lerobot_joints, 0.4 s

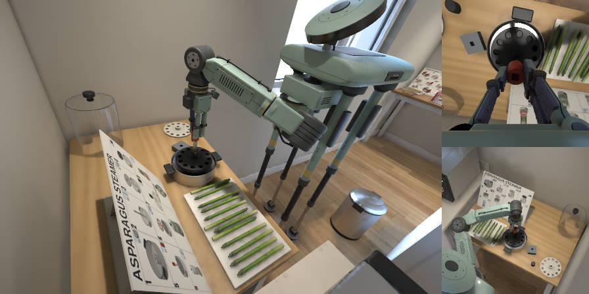R joints -52 109 66 100 -114 -108 -68, 672 -18 1036, 0 0 -100, -20 98 0, 28. Torso joints 604. Base. Camera 925 543 1423, -45 -67 -59, -87 47 12
{"j1.pos": -52.0, "j2.pos": 109.4, "j3.pos": 66.4, "j4.pos": 100.2, "j5.pos": -114.3, "j6.pos": -108.3, "j7.pos": -68.0, "grip.pos": 23, "t1.pos": 604.2, "forward.pos": 0.0, "left.pos": 0.0, "turn_left.pos": 0.0}

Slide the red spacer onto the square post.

{"j1.pos": -52.3, "j2.pos": 108.4, "j3.pos": 67.0, "j4.pos": 101.5, "j5.pos": -113.5, "j6.pos": -107.4, "j7.pos": -68.4, "grip.pos": 16, "t1.pos": 604.2, "forward.pos": 0.1, "left.pos": 0.0, "turn_left.pos": 0.0}
